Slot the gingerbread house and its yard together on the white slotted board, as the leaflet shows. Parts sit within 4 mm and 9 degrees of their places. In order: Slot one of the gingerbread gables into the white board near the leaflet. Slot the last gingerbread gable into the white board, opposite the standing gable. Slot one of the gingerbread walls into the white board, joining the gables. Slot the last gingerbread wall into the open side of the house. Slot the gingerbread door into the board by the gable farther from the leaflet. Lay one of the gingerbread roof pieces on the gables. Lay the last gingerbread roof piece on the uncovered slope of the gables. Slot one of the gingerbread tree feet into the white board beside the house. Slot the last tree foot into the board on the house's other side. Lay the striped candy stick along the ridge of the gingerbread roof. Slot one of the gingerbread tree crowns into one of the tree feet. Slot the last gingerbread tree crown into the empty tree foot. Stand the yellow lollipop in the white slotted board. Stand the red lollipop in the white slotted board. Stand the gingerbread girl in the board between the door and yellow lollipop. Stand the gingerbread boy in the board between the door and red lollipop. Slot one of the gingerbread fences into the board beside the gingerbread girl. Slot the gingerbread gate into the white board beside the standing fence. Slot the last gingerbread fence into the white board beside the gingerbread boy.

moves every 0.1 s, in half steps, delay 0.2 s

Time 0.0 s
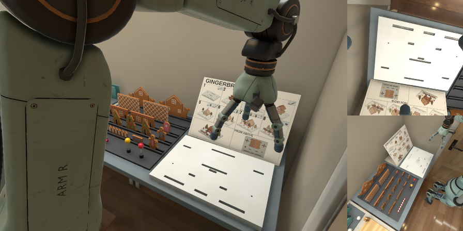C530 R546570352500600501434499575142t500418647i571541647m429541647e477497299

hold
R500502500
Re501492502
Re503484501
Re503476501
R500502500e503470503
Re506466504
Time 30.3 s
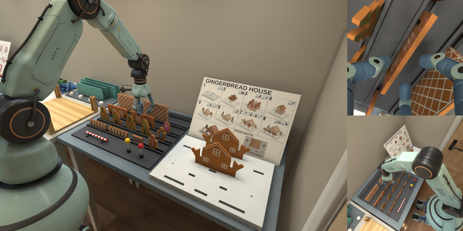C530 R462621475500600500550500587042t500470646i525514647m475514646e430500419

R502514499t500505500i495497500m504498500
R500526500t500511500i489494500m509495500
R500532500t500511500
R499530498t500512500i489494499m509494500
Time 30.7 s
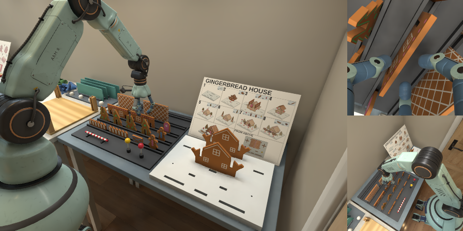C530 R462624475500600500550500587035t500475646i522512647m478513646e430501420

R499518498t500510500i495497499m509494500
Rt500505500i495497500m504498500
Rt500499500m504498500
Rt500504498i495497498m504497498
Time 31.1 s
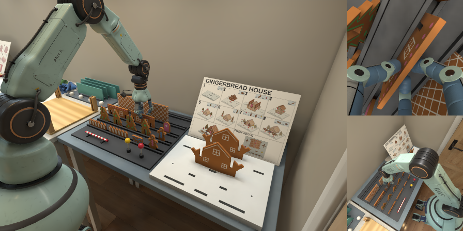C530 R462628475500600500550500587013t500486647i513508647m487508647e431503422

Rt500510495i489493493m511493493
Rt500517491i483490487m517490488
Rt500516491i484489488m516490488
Rt500517491i488489491m512490491
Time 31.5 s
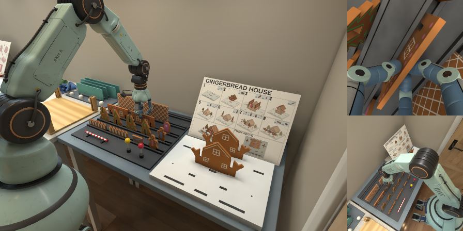C530 R462628475500600500550500587005t500487646i507506644m493506644e431503422

Ri489489492
Rm511489492
Rt500516492
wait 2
R501498502t500516491i490488492m510489492
R501484502
R502466499500502500500
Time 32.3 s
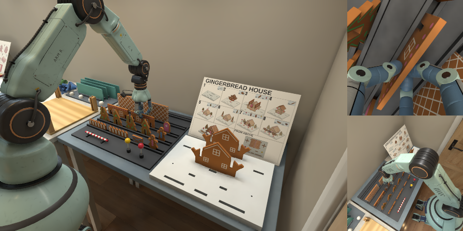C530 R462628475500600500550500587004t500488646i506506644m494506644e431503422

R506456493500504500500
R514452486500508500500i487490490m513490490
R531448469500514500500
R550442452500522500500
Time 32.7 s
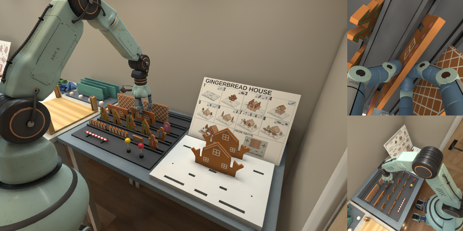C530 R464619474500600500552500585004t500487646i506506644m494506644e430499418

R565444438500528500500
R570448434498530501500
R573452433498532501500
R575456432498536501500
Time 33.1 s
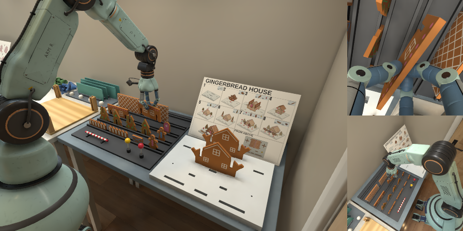C530 R476607461499600501568500574004t500488646i506506644m494506644e431493408

R575460432498538501500
R576462434498538501500
R577462436500538500500
R575464436500538500500
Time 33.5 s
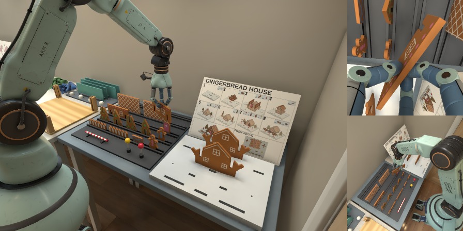C530 R493598447498600500585501552004t500488646i506506644m494506644e436490400

R575464438497538499500
R574468441497538499500
R574470441498538501500
R576470440498538501500
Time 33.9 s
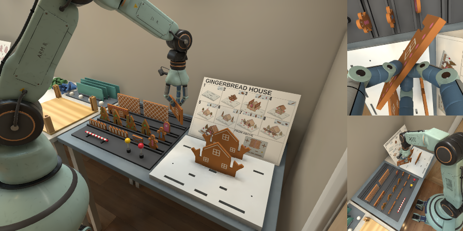C530 R509590433498600501597501526004t500488646i506506644m494506644e441491395

R580472439500538500500
R582476438500538500500
R584482437498538501500
R586488439497538499500
